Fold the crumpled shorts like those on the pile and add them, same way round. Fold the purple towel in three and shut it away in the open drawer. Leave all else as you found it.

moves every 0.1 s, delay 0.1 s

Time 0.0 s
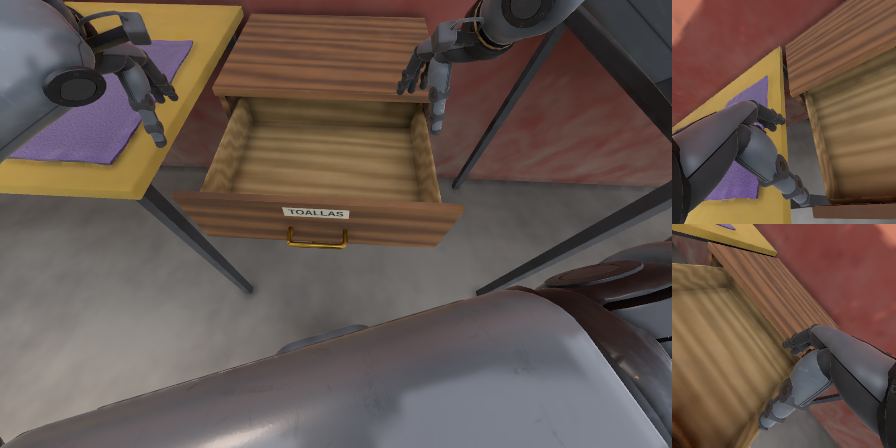C560 R536570349499600500475500597096t517487622i529606624m506607625r482607621e615552284 L426569342500600500526500403096t517513622i529394624m506393625r482393621e375557255 E485560

hold
E490494
E465478
E432456
E402437
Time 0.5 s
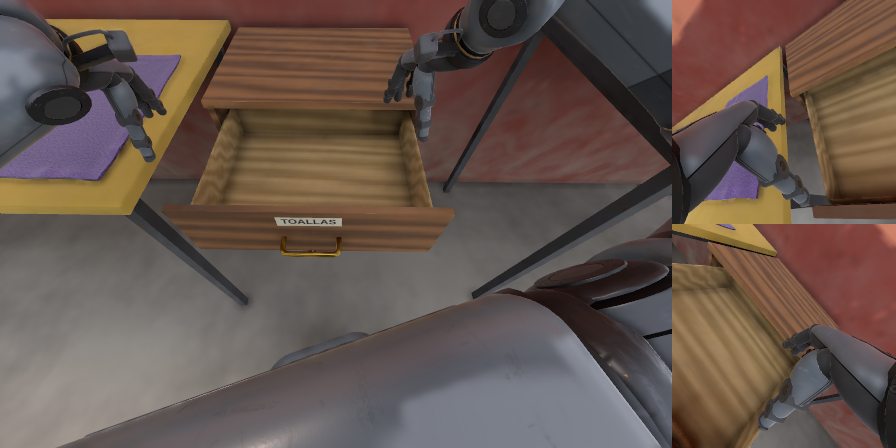C557 R527570351499600500468500595096t517487622i529606624m506607625r482607621e611553293 L417569336500600500533500406096t517513622i529394624m506393625r482393621e374557245 E480557

E386427
E388428
E409441
E443463
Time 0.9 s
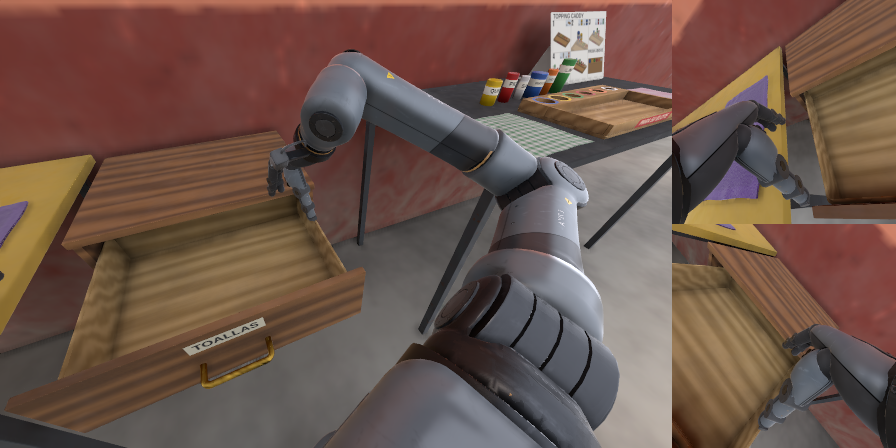C540 R471576348500600499429500571096t517487622i529606624m506607625r482607621e572559333 L380575286500600500572500430096t517513622i529394624m506393625r482393621e381563186 E454540

hold
hold
hold
hold
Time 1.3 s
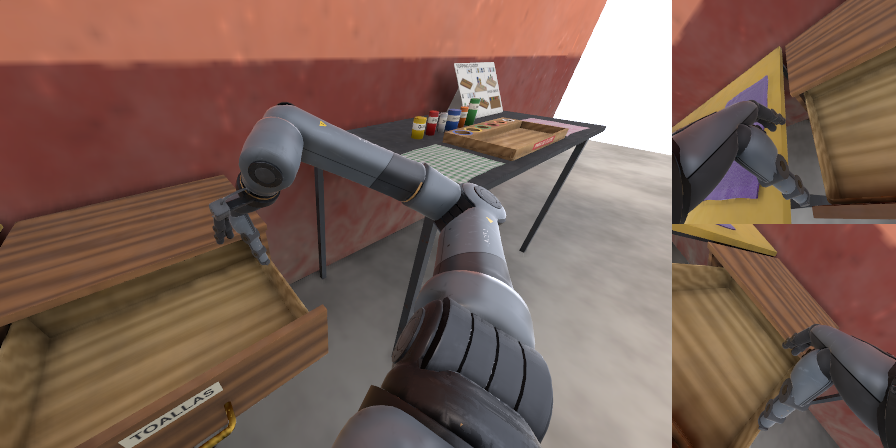C535 R454578343500600499420500560096t517487622i529606624m506607625r482607621e557561342 L373577268500600500581500441096t517513622i529394624m506393625r482393621e388565169 E446534

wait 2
E501500
E514501
E538501
E569502
E600503
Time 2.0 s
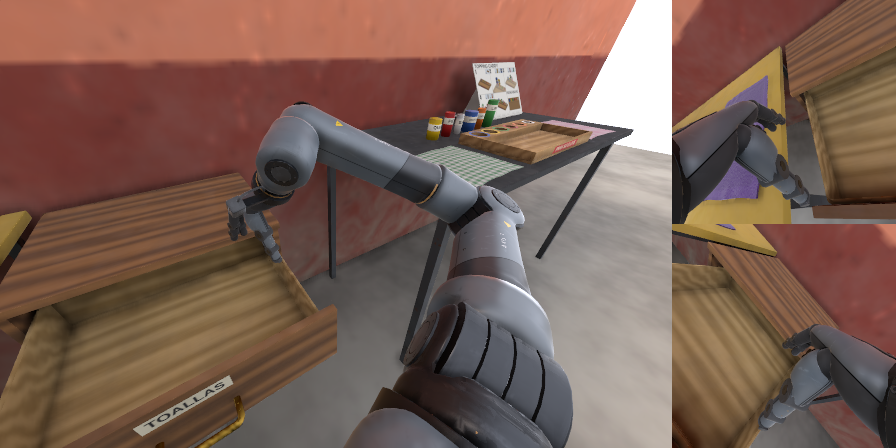C535 R464578346500600499425500567096t517487622i529606624m506607625r482607621e566561337 L377577279500600500576500434096t517513622i529394624m506393625r482393621e383565179 E451535

E627504
E646505
E656506
E657506
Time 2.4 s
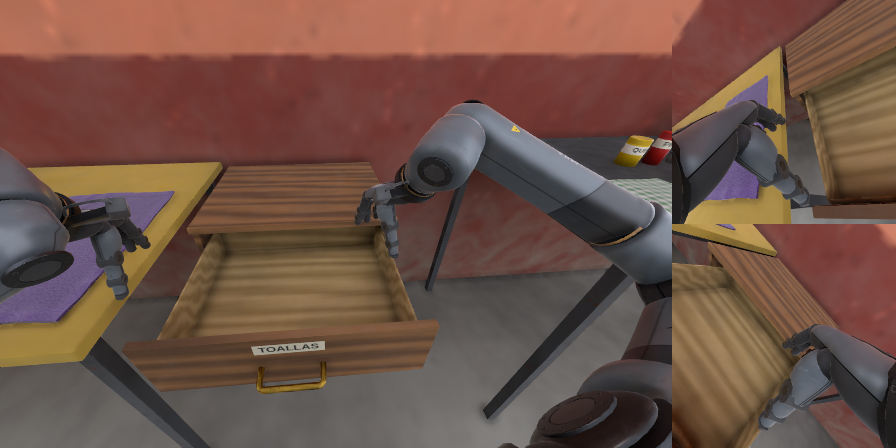C536 R530578346499600500470500596096t517487622i529606624m506607625r482607621e612561286 L420577334500600500531500405096t517513622i529394624m506393625r482393621e374565245 E482536

E648505
E630504
E605503
E573502
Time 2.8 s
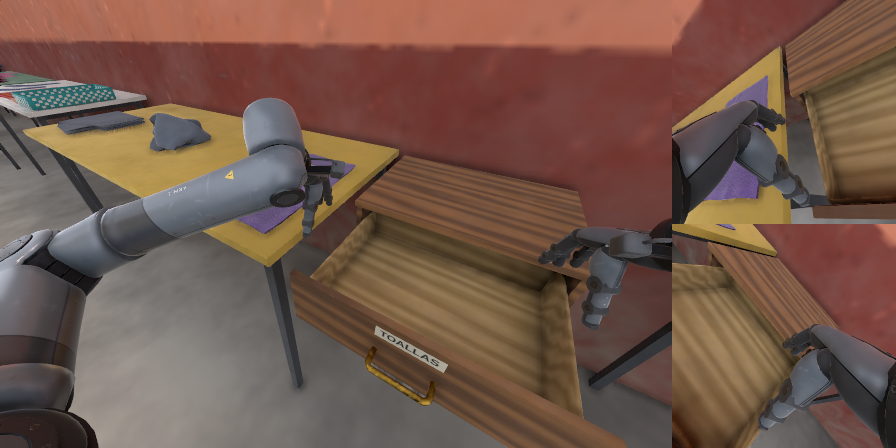C537 R593577305499600500532500595096t517487622i529606624m506607625r482607621e625560208 L497576359500600500470500405096t517513622i529394624m506393625r482393621e407564314 E517537

hold
hold
hold
hold
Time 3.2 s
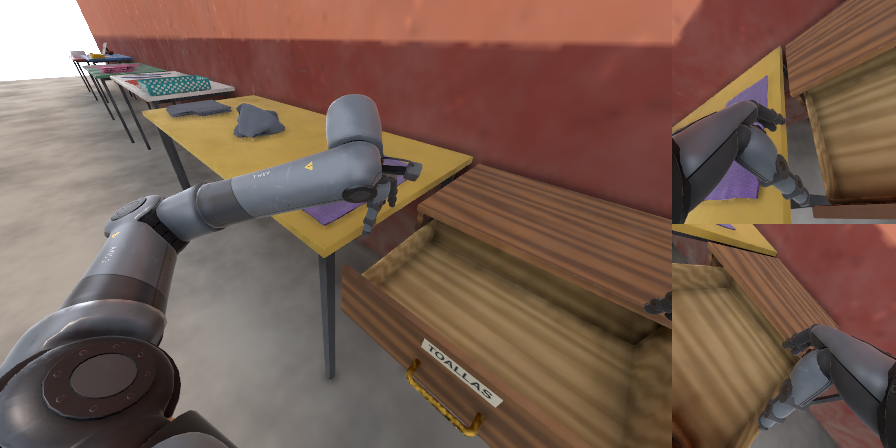C537 R606577286499600500549500587096t517487622i529606624m506607625r482607621e619560184 L521576357500600500452500412096t517513622i529394624m506393625r482393621e425564329 E528537

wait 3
R500499500 L500499500
R500496500e500496500 L500496500e500496500
R500492500e500492500 L500492500e500492500
R500487500e500487500 L500487500e500487500
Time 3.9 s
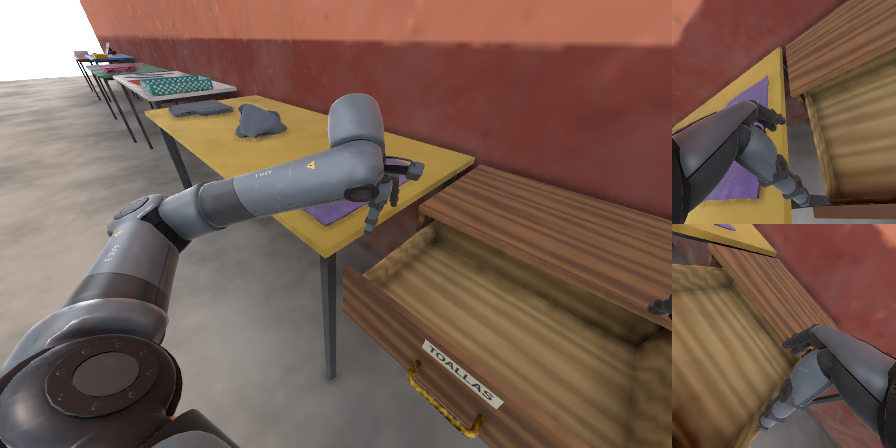C537 R606577286499600500549500587096t517487622i529606624m506607625r482607621e618560184 L522576357500600500452500412096t517513622i529394624m506393625r482393621e426565330 E529537

R500483500e500483500 L500483500e500483500
R500479500e500479500 L500479500e500479500
R500475499e500477500 L500475499e500477500
R500473499e500475501 L500473499e501476501
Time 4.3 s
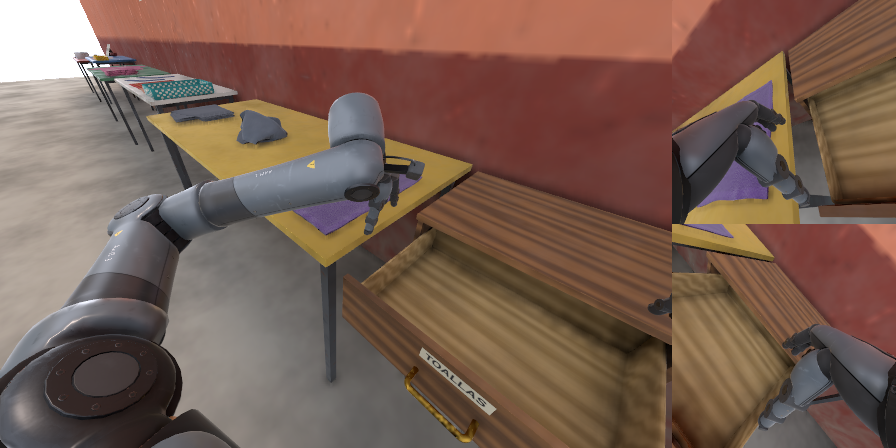C537 R606577286499600500549500587096t517487622i529606624m506607625r482607621e618561184 L522576357500600500452500412096t517513622i529394624m506393625r482393621e426565330 E529537

R500479500e500480501 L500479500e501481500
R499481501e500481501 L499481500e500481500
R499481501e500481500 L500481500e500481500
R500479500e500480500 L500480500e500480500
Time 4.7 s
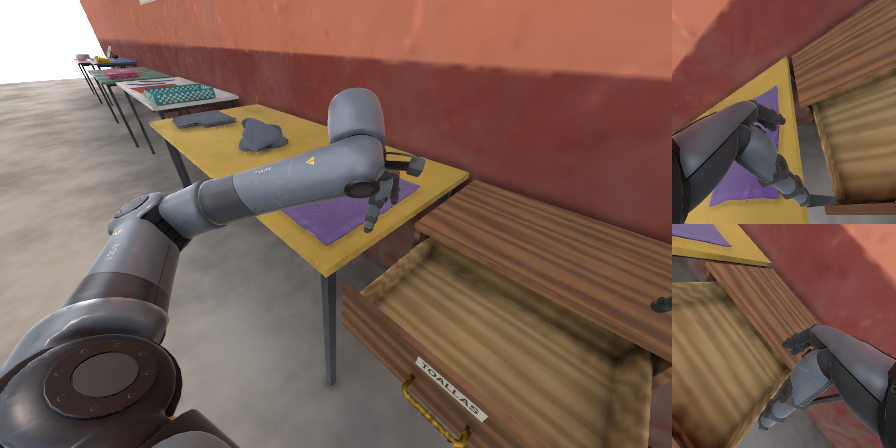C537 R606575286499600500549500587096t517487622i529606624m506607625r482607621e618560184 L522574357500600500452500412096t517513622i529394624m506393625r482393621e426565330 E529537

R500479499e500479500 L500478500e500479500
R500480500e500480499 L500479500e500479500
R500479500e500479500 L500479500e500479500
R500479500e500479500 L500480500e500480500
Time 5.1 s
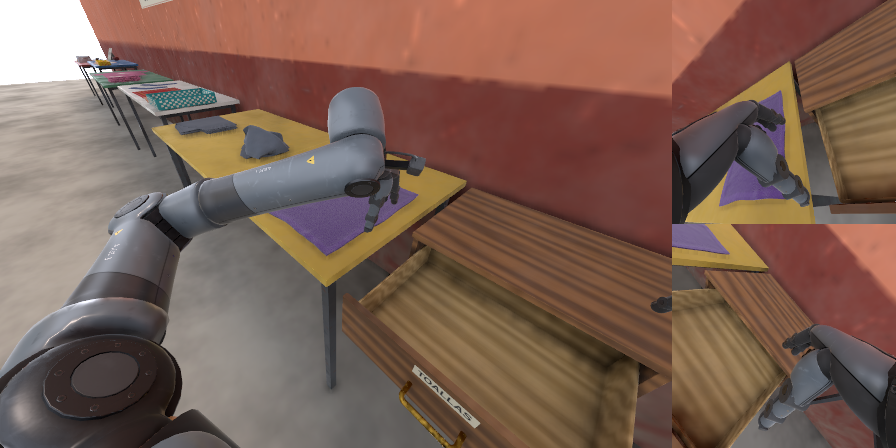C537 R606576286499600500549500587096t517487622i529606624m506607625r482607621e619560184 L522574357500600500452500412096t517513622i529394624m506393625r482393621e426565330 E529537

R500480500e500480500 L500481500e500480500
R500482500e500482500 L500482500e499481499
R500480500e500480500 L500480500e499479499
R500477500e500477500 L500477499e500478500
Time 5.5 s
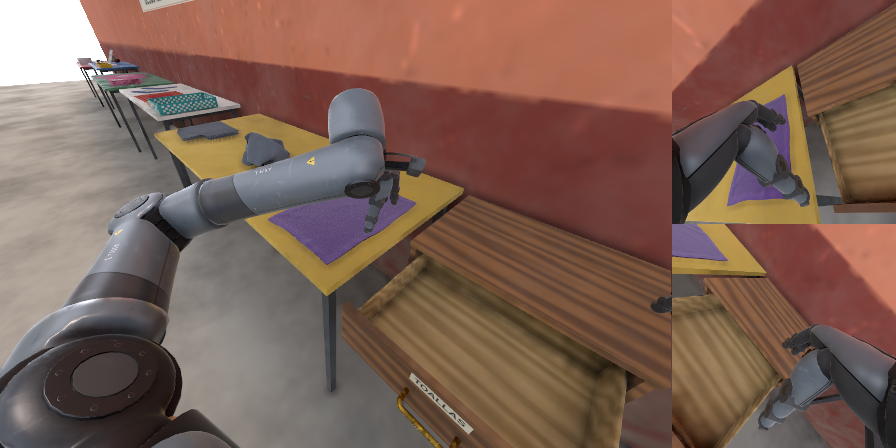C537 R606576286499600500549500587096t517487622i529606624m506607625r482607621e619561184 L522575357500600500452500412096t517513622i529394624m506393625r482393621e426565330 E529537

R500477500e500477500 L499477499e500478500
R500478500e500479500 L500478500e500479500
R500478500e500478500 L500478500e500478500
R500478500e500478499 L500478500e500478500
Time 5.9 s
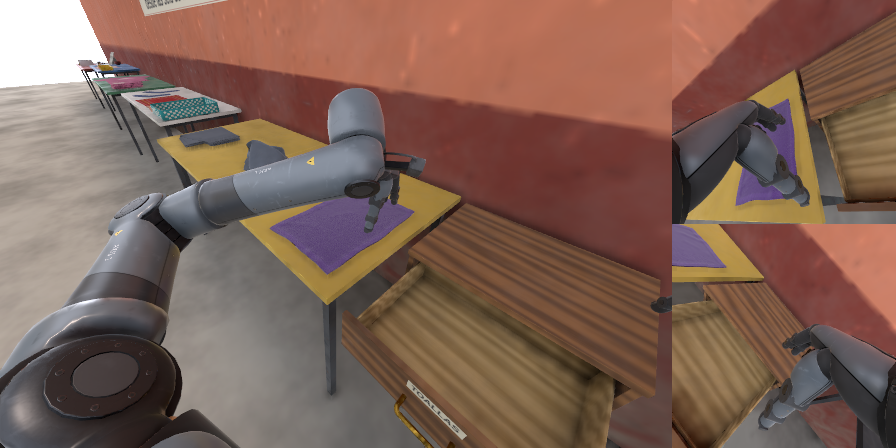C537 R606576286499600500549500587096t517487622i529606624m506607625r482607621e619561185 L522575357500600500452500412096t517513622i529394624m506393625r482393621e426565330 E529537

R499478499e500478500 L500478500e500478500
R499479499e500479500 L500479500e500479500
R500480500e500479500 L500480500e500479500
R500481500e500480500 L500481500e499480499
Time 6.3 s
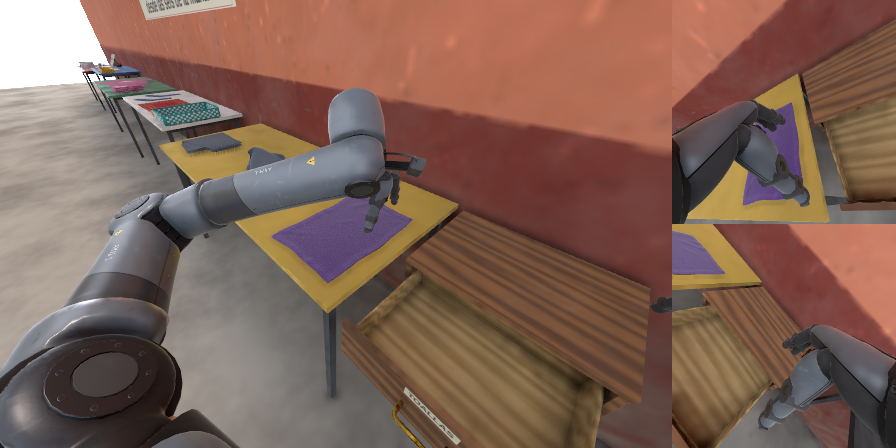C537 R606576285499600500549500587096t517487622i529606624m506607625r482607621e619560184 L522575357500600500452500412096t517513622i529394624m506393625r482393621e426565330 E529537

R500483500e500481499 L500483500e498481499
R500488500e499485499 L500487500e498484499
R500493500e500491499 L499493500e498491499
hold
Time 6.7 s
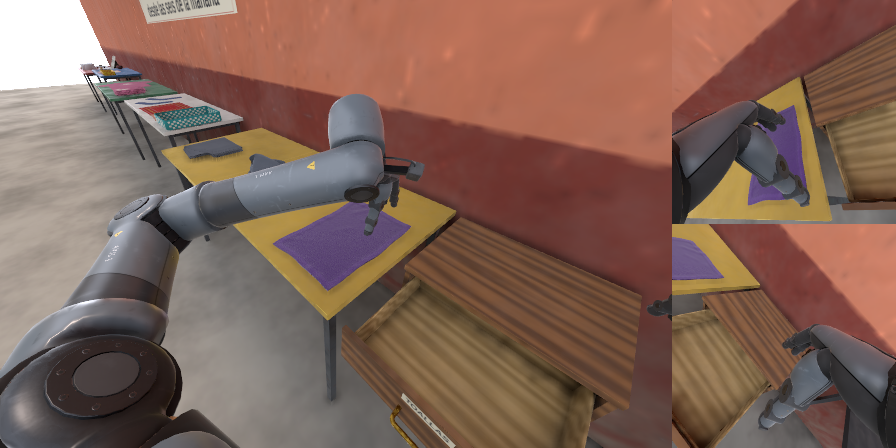C537 R606578286499600500549500587096t517487622i529606624m506607625r482607621e618561184 L522577357500600500452500412096t517513622i529394623m506393625r482393621e426565330 E529537

hold
hold
hold
hold
B500500501
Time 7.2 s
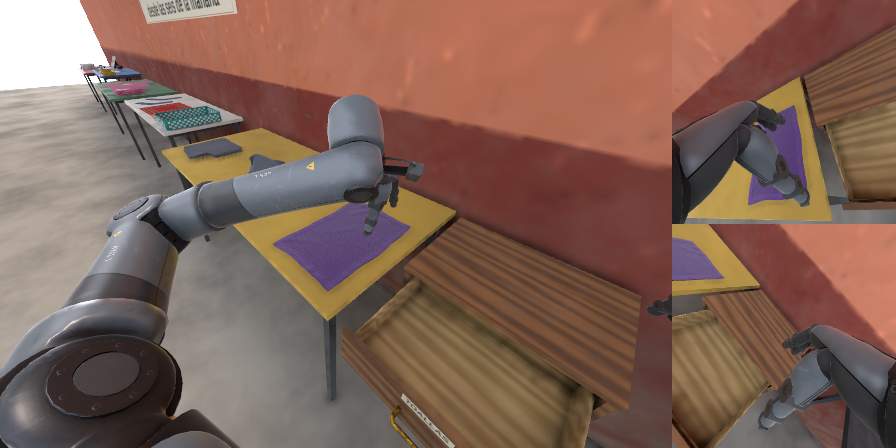C537 R606577286499600500549500587096t517487622i529606624m506607625r482607621e618560184 L522576357500600500452500412096t517513622i529394623m506393625r482393621e425564329 E529537

B500500505
B500500513
B500500523
B500500531
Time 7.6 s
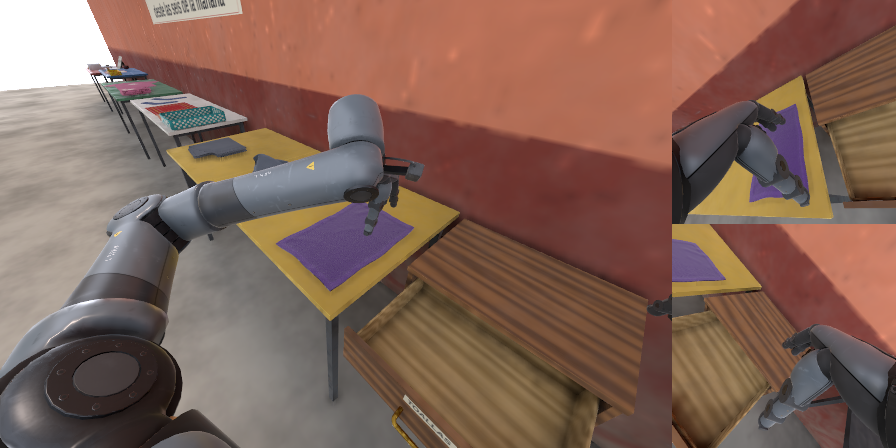C537 R606577286499600500549500587096t517487622i529606624m506607625r482607621e618560183 L522576357500600500452500412096t517513622i529394623m506393625r482393621e426564330 E529537

R498499501 B500500539
B500500545
L499499500 B500500552
B500500558
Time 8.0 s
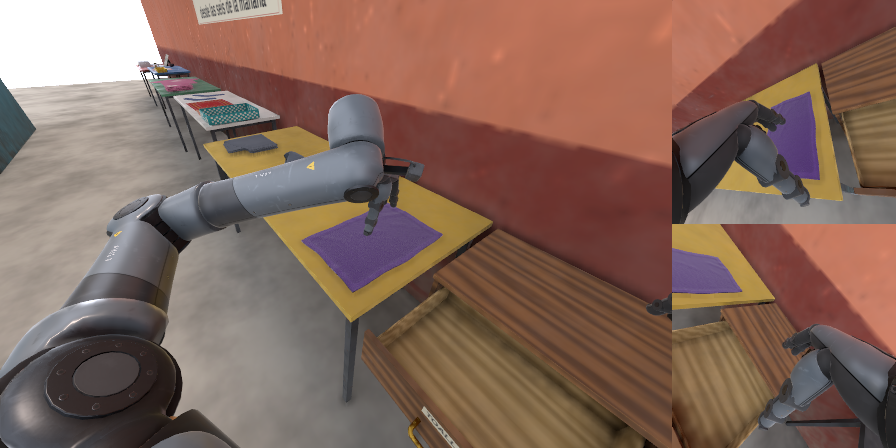C537 R606577286499600500549500587096t517487622i529606624m506607625r482607621e618560182 L522576357500600500452500412096t517513622i529394623m506393625r482393621e428564331 E529537

L498500500 B500500564
R499500501 B500500569
B500500573
B500500577
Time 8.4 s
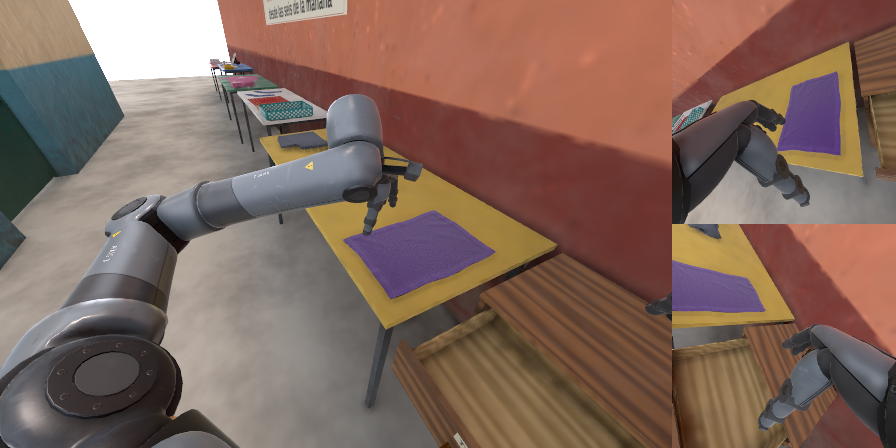C537 R606577286499600500549500587096t517487622i529606624m506607625r482607621e617560181 L521576357500600500452500412096t517513622i529394623m506393625r482393621e428564331 E529537

B500500580
B500500583
B500500584
B500500585
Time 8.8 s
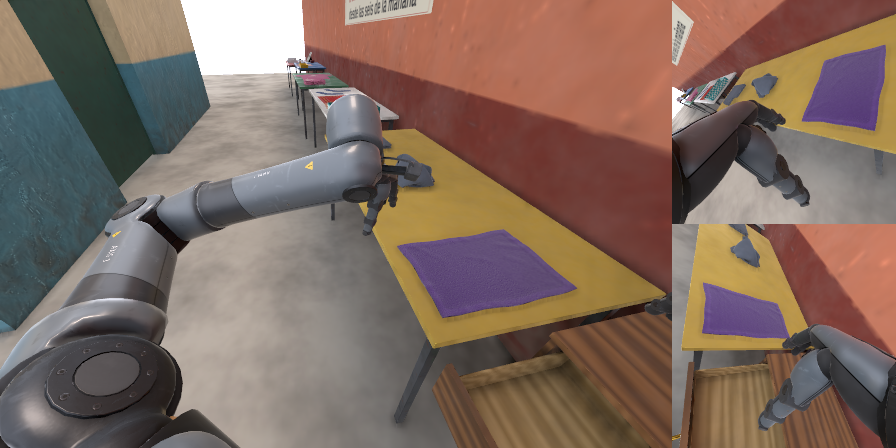C537 R606577286499600500549500587096t517487622i529606624m506607625r482607621e617560180 L521576357500600500452500412096t517513622i529394623m506393625r482393621e428564331 E529537

B500500584
B500500583
B500500581
B500500579
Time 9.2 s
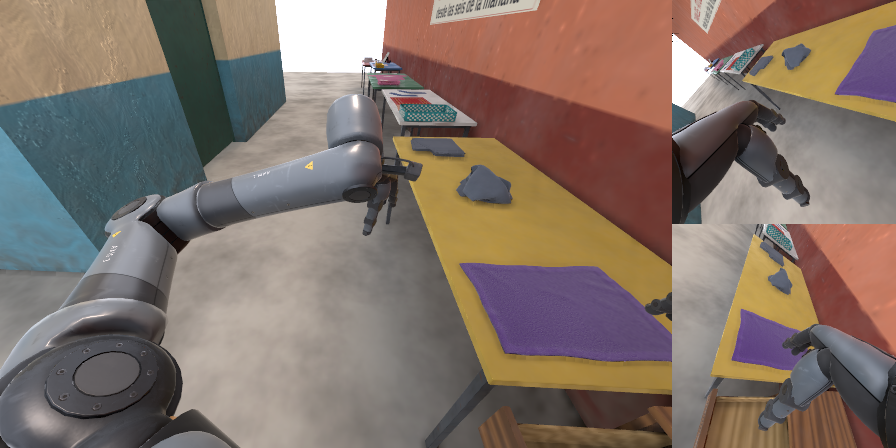C537 R606577286499600500549500587096t517487622i529606623m506607625r482607621e617560180 L521576357500600500452500412096t517513622i529394624m506393625r482393621e428564331 E529537

B500500575
B500500570
B500500564
B500500559
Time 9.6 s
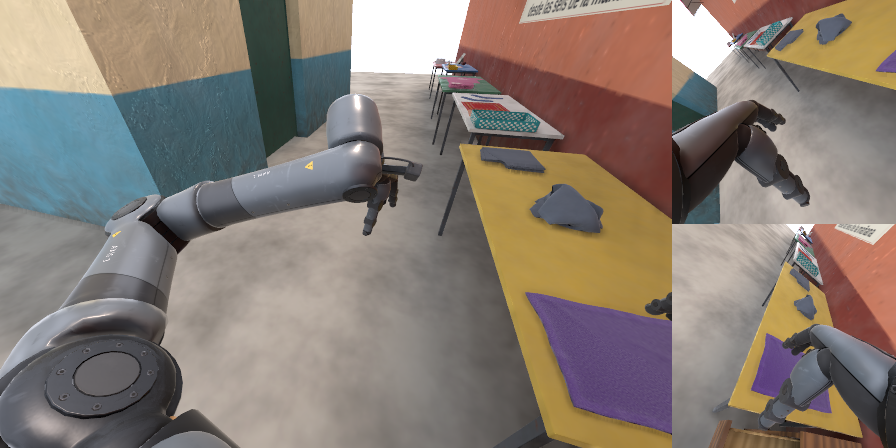C537 R606577286499600500549500587096t517487622i529606624m506607625r482607621e618560181 L521576357500600500452500412096t517513622i529394623m506393625r482393621e428564331 E529537

B500500552
B500500546
B500500538
R501500499 L501499500 B500500531
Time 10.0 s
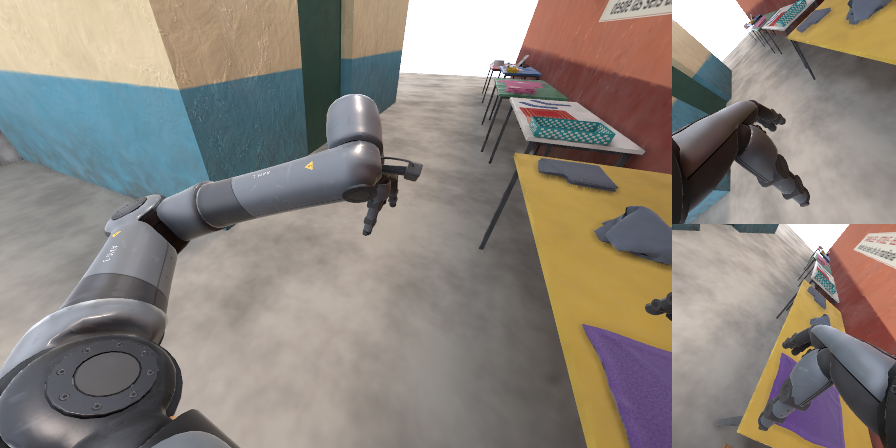C537 R606577286499600500549500587096t517487622i529606624m506607625r482607621e618560182 L521576357500600500452500412096t517513622i529394623m506393625r482393621e427564330 E529537

B500500523
R501500499 L502500499 B500500515
R501500498
B501500501
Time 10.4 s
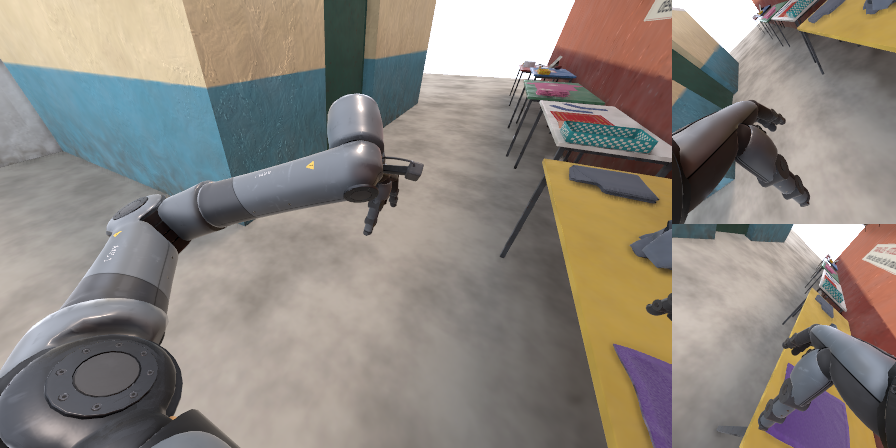C537 R606577286499600500549500587096t517487622i529606623m506607625r482607621e619560184 L522576357500600500452500412096t517513622i529394623m506393625r482393621e426564330 E529537

B505500499
B509500499
B513500500
B517500500
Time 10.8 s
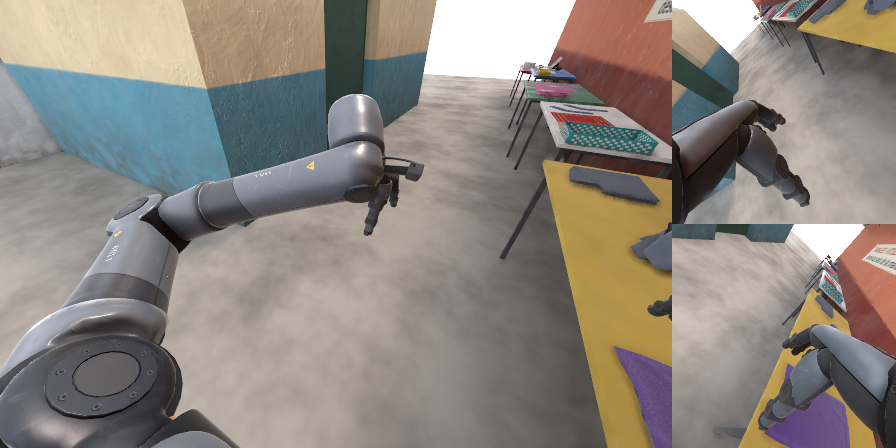C537 R606577286499600500549500587096t517487622i529606623m506607625r482607621e618560184 L522576357500600500452500412096t517513622i529394623m506393625r482393621e425564329 E529537

B521500500
R500500501 B524500500
B528500500
B532500500
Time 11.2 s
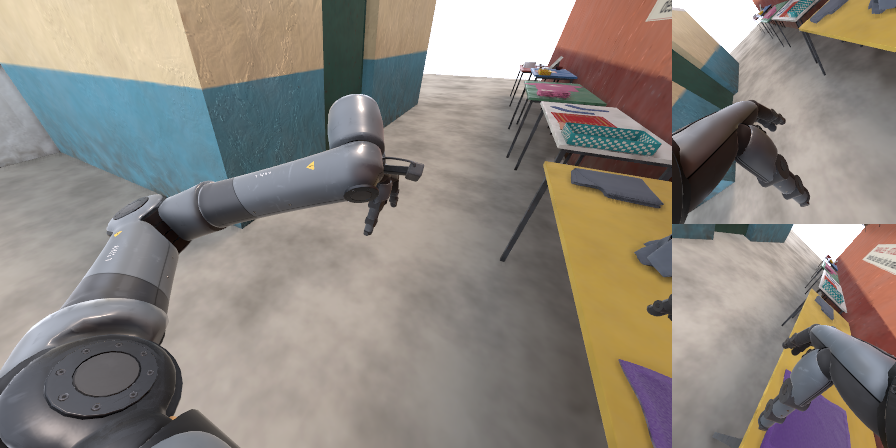C537 R606577286499600500549500587096t517487622i529606623m506607625r482607621e618560183 L522576357500600500452500412096t517513622i529394624m506393625r482393621e425564328 E529537

B535500500
B539500500
B542500500
B546500500
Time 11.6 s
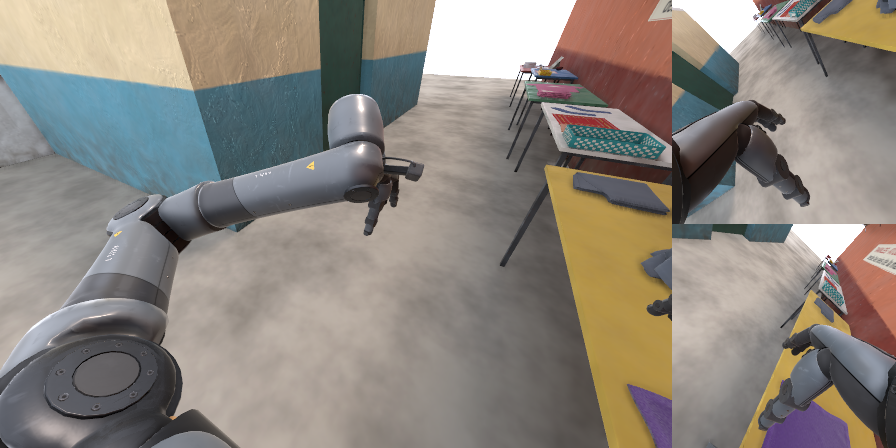C537 R606577286499600500549500587096t517487622i529606623m506607625r482607621e617560182 L522576357500600500452500412096t517513622i529394623m506393625r482393621e424564328 E529537

B549500500
B552500500
B554500500
B557500499
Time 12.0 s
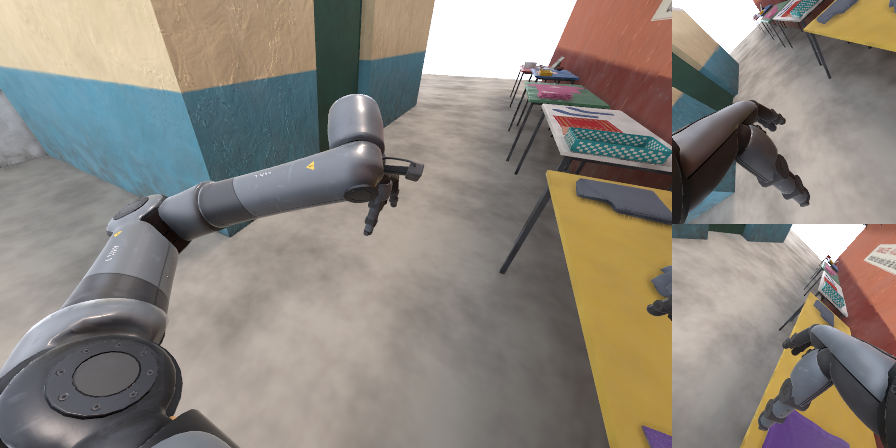C537 R606577286499600500549500587096t517487622i529606623m506607625r482607621e617560181 L522576357500600500452500412096t517513622i529394624m506393625r482393621e424564327 E529537

B560500499
B563500500
B564500500
B566500500
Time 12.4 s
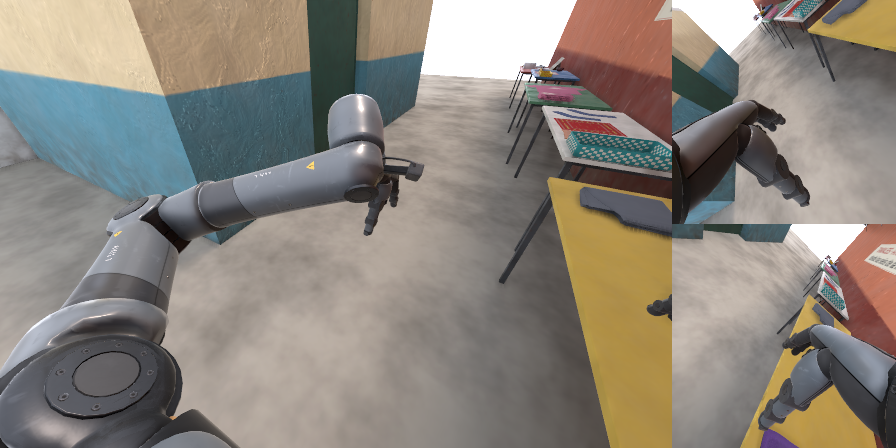C537 R606577286499600500549500587096t517487622i529606623m506607625r482607621e617560181 L522576357500600500452500412096t517513622i529394623m506393625r482393621e424564327 E529537

B569500500
B571500500
B572500500
B573500500
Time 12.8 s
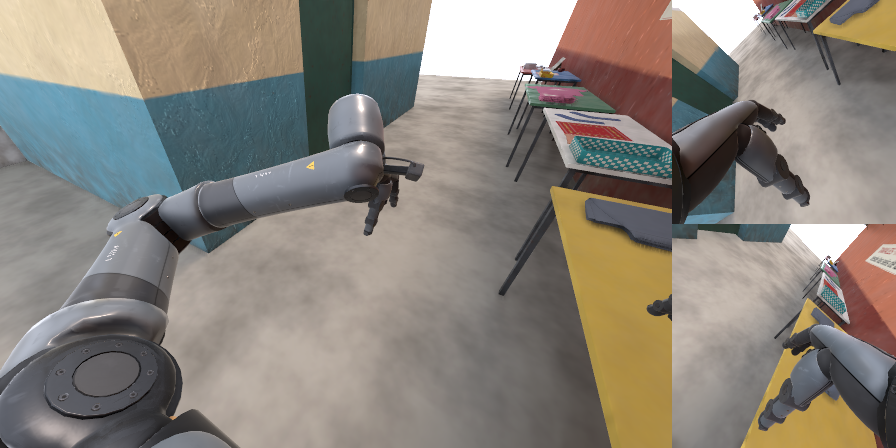C537 R606577286499600500549500587096t517487622i529606624m506607625r482607621e617560181 L522576357500600500452500412096t517513622i529394623m506393625r482393621e424564326 E529537

B574500500
B575500499
B575500499
B576500500
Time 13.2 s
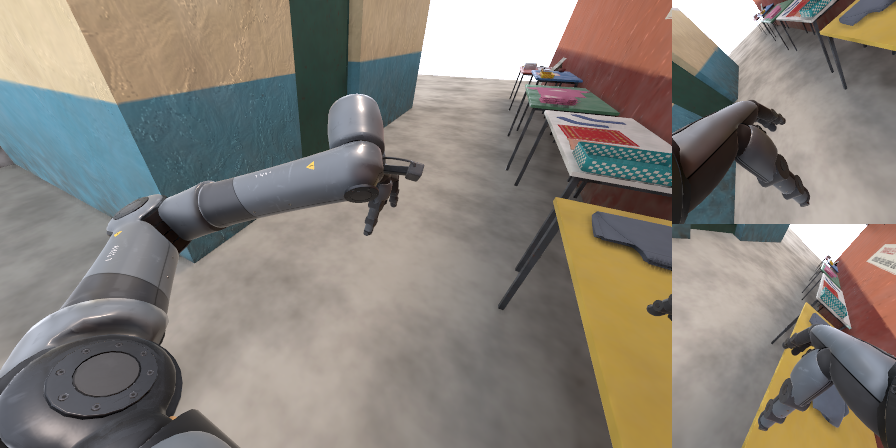C537 R606577286499600500549500587096t517487622i529606624m506607625r482607621e616560180 L522576357500600500452500412096t517513622i529394623m506393625r482393621e424564326 E529537

B576500500
B577500500
B576500500
B576500500
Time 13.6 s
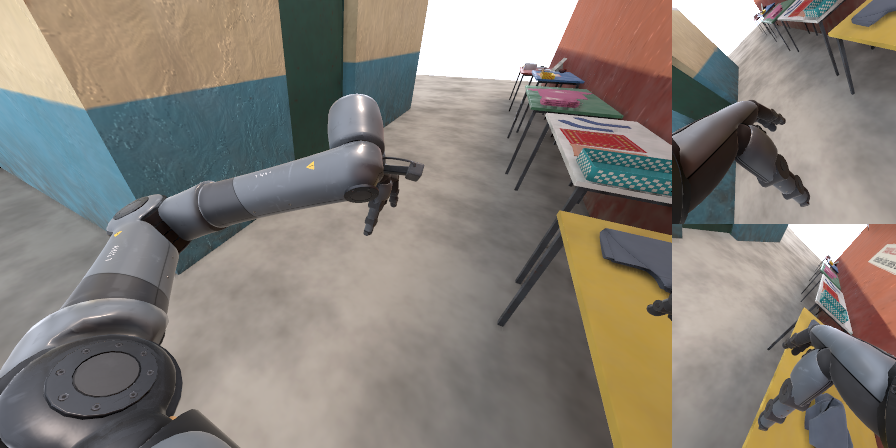C537 R606577286499600500549500587096t517487622i529606623m506607625r482607621e616560180 L522576357500600500452500412096t517513622i529394624m506393625r482393621e423564326 E529537

B576500500
B575500500
B574500500
B573500499
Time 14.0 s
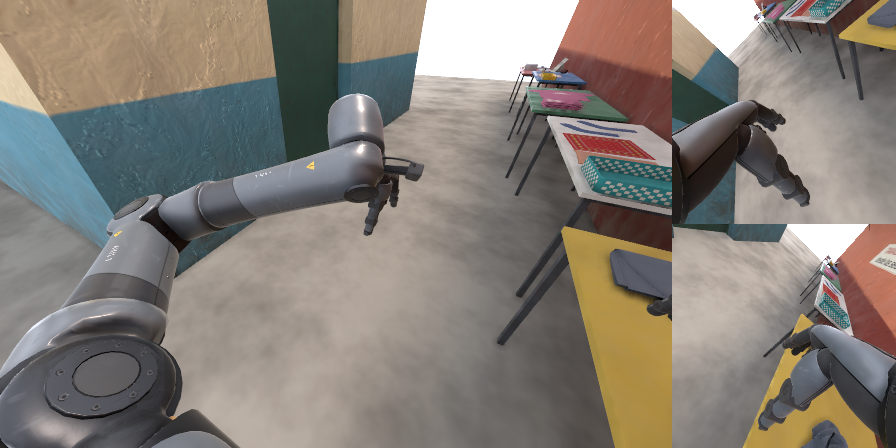C537 R606577286499600500549500587096t517487622i529606624m506607625r482607621e616560180 L522576357500600500452500412096t517513622i529394623m506393625r482393621e423564326 E529537

B571500499
B569500500
B568500500
B566500500
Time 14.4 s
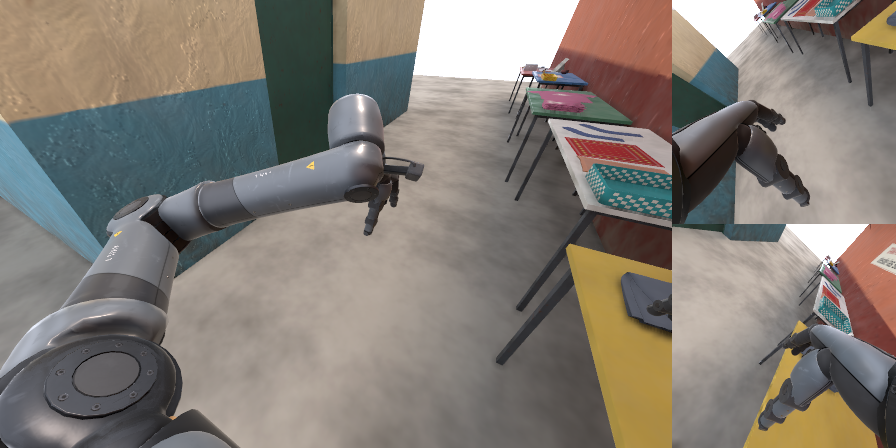C537 R606577286499600500549500587096t517487622i529606623m506607625r482607621e616560181 L522576357500600500452500412096t517513622i529394624m506393625r482393621e424564326 E529537

B564500500
B562500500
B559500500
B556500500
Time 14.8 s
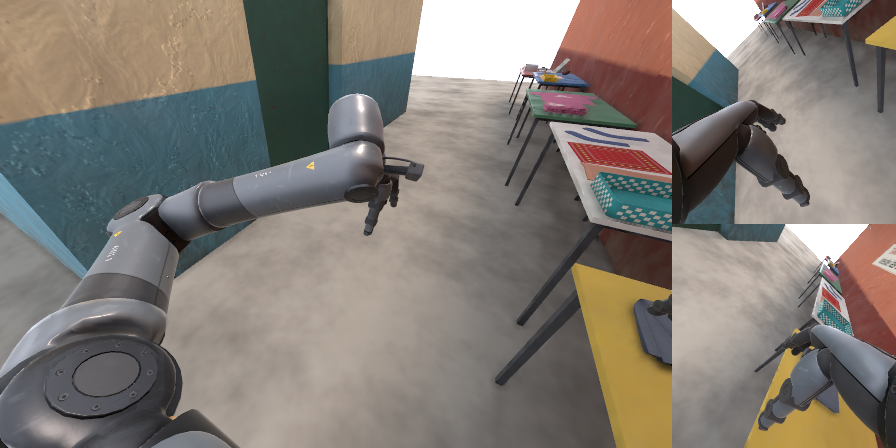C537 R606577286499600500549500587096t517487622i529606623m506607625r482607621e617560181 L522576357500600500452500412096t517513622i529394623m506393625r482393621e424564326 E529537

B554500500
B551500500
B548500499
B545500499
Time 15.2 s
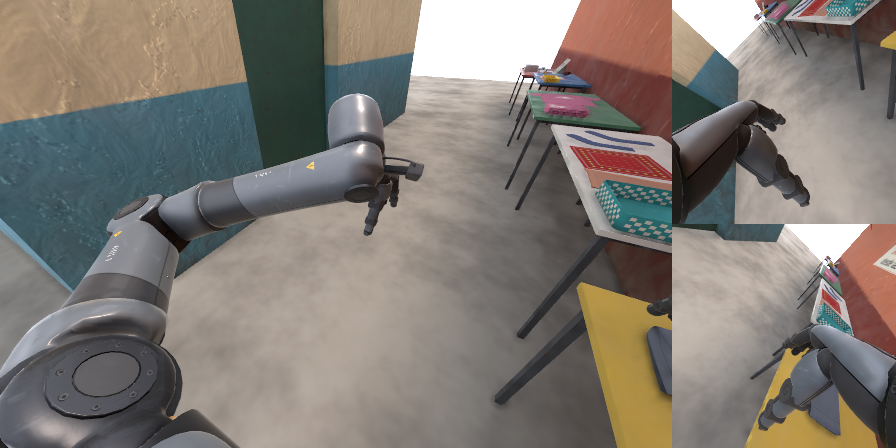C537 R606577286499600500549500587096t517487622i529606623m506607625r482607621e617560181 L522576357500600500452500412096t517513622i529394623m506393625r482393621e424564327 E529537

B541500500
B538500500
B534500500
B531500500
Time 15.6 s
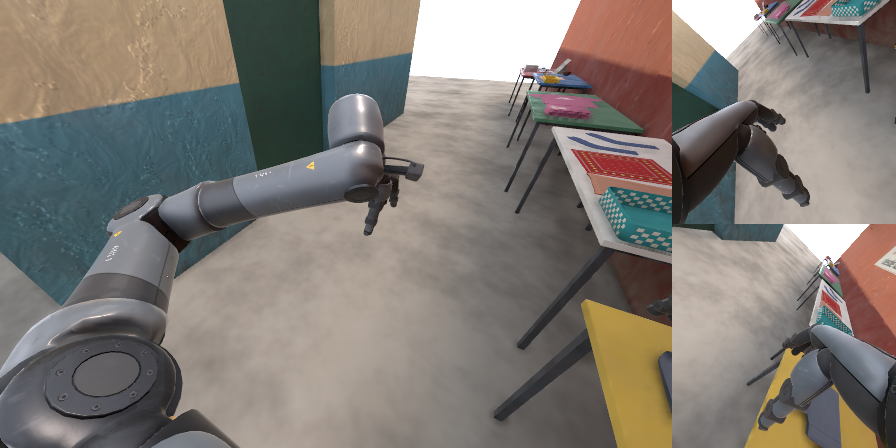C537 R606577286499600500549500587096t517487622i529606623m506607625r482607621e617560182 L522576357500600500452500412096t517513622i529394623m506393625r482393621e424564328 E529537

B527500500
B523500500
B519500500
B516500500
